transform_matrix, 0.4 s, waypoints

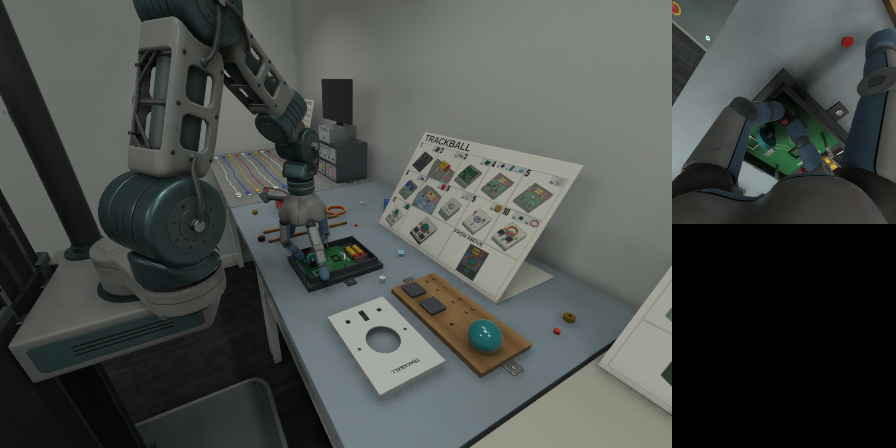R 381 33 835, 0 1 -100, 100 1 0, 11, tips 0 -13 158, 111 0 148, 0 17 158, -111 0 148. Base. Camera 185 -572 1224, 37 81 -45, 90 -43 -2
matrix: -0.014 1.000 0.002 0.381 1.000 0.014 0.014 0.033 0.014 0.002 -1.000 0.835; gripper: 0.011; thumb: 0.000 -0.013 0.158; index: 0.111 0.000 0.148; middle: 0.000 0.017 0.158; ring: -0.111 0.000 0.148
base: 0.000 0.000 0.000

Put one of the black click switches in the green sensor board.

matrix: -0.027 1.000 0.001 0.380 1.000 0.027 0.008 0.033 0.008 0.001 -1.000 0.836; gripper: 0.018; thumb: 0.000 -0.017 0.159; middle: 0.000 0.021 0.159; ring: -0.112 0.000 0.148
